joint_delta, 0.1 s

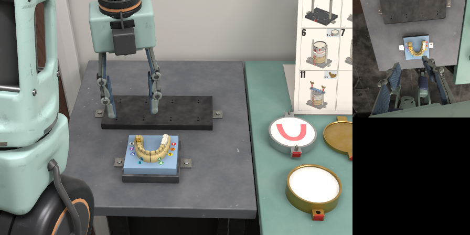R joints 6 11 12 123 -4 47 -14, 402 36 168, -1 -1 -100, 40 -92 1, 60. Torso joints 403. Base. Camera -218 -236 701, 73 23 -65, 27 -96 -3

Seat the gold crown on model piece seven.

done
